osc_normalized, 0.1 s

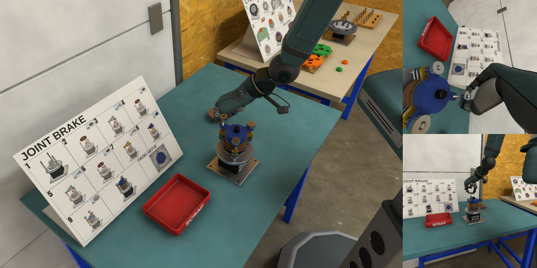R 239 510 193, 47 13 -88, -24 97 1, 10, tips 15 29 124, 15 63 125, 7 45 64. Base. Camera -464 642 790, 73 -7 -69, -10 -100 0

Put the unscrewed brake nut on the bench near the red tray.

[-0.058, -0.008, 0.021, 0.000, 0.000, 0.025, 1.00, 0.000, 0.000, 0.000, 0.000, 0.000, 0.000, 0.000, 0.000, 0.000, 0.000, 0.000, 0.000]
